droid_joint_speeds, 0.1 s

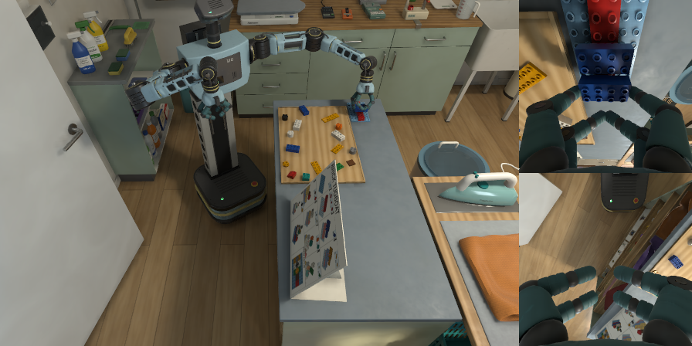R joints 111 47 -79 105 111 -110 -27, 415 -178 1145, 0 0 -100, 0 100 0, 19, tips 19 -18 109, 19 17 109, -19 17 109, -19 -17 109. L joints 99 77 -110 59 -65 70 34, 497 585 929, 29 -19 -94, 52 85 -1, 57, tips 18 35 131, 19 -37 131, -19 -5 124, -19 6 124. Torso joints 685. Base. Camera 1472 -561 2037, -58 32 -75, 50 86 -3

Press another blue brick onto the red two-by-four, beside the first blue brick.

[0.00, 0.01, 0.00, 0.01, 0.00, 0.00, 0.00, 0.83, 0.000, 0.000, 0.000, 0.000, 0.000, 0.000, 0.000, 0.000, 0.000, 0.000, 0.000, 0.000, -0.01, 0.05, 0.00, 0.05, -0.01, -0.01, -0.01, 0.63, 0.000, 0.000, 0.000, 0.000, 0.000, 0.000, 0.000, 0.000, 0.000, 0.000, 0.000, 0.000, 0.000, 0.000, 0.000, 0.00]
